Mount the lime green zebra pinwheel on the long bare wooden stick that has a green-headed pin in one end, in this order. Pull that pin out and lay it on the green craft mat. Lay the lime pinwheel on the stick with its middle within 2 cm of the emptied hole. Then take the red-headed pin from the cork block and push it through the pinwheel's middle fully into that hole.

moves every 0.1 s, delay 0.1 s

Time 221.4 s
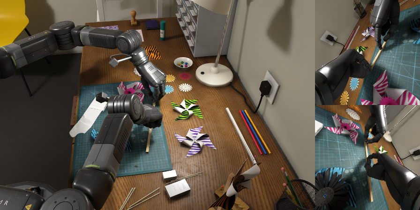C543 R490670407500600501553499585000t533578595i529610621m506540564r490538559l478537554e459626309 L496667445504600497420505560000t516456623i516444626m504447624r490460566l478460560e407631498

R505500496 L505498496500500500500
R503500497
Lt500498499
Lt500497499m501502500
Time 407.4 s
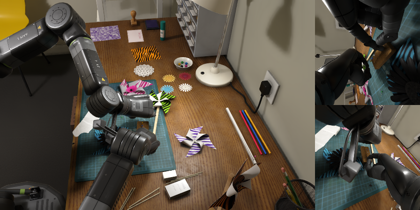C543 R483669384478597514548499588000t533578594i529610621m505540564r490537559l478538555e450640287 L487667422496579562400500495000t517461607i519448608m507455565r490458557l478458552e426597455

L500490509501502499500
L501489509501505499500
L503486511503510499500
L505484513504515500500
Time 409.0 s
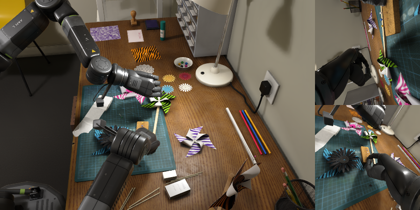C543 R483669384478597514548499588000t533578594i529609621m505540564r490537559l478538555e450639287 L499654442556554562424504565000t517461607i519448608m507455565r490458557l478458552e410593483

L506504511505512495500
L505506508503508497500
Ri498497502 L503508504
L501510502
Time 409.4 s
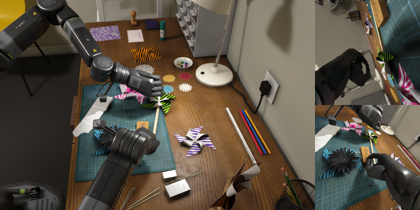C543 R483669384478597514548499588000t533578594i529609621m505540564r490537559l478538555e450639287 L502656446568547556435503576000t517461607i519448608m507455565r490458557l478458552e406600491

L500511501
R499502500i499498501 L499509501
L499506500
hold
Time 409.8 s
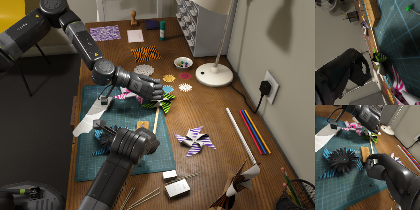C543 R483669384478597514548499588000t533578594i529609622m505540564r490537559l478538555e450639287 L503660446568547556435503576000t517461607i519448608m507455565r490458557l478458552e407604492

Ri499498500
Ri499498500
hold
Ri499496501
hold
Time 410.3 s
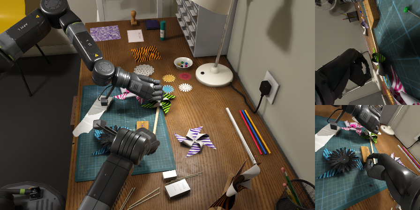C543 R483669384478597514548499588000t533578594i529611621m505540564r490537559l478538555e450640287 L503660446568547556435503576000t517461607i519448608m507455565r490458557l478458552e407604492

hold
hold
hold
Ri498495502 L500498499
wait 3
L499501500500503499500
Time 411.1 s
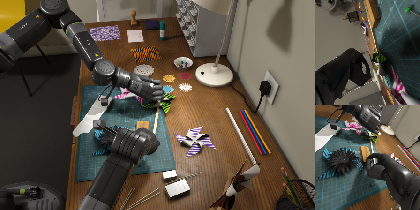C543 R483669384478597514548499588000t533578594i529611621m505540564r490537559l478538555e450639287 L503660446568547556435503576000t517461607i519448608m507455565r490458557l478458552e407604492

L499503500500506499500
L499505501500506500500
Ri499494502 L499504501500505500500
L499504500
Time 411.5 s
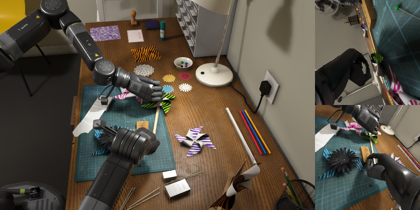C543 R483669384478597514548499588000t533578594i528610621m505540564r490537559l478538555e450639287 L503662446572547551440503580000t517461607i519448608m507455565r490458557l478458552e406606494

L499503499
hold
hold
Ri499494503
hold
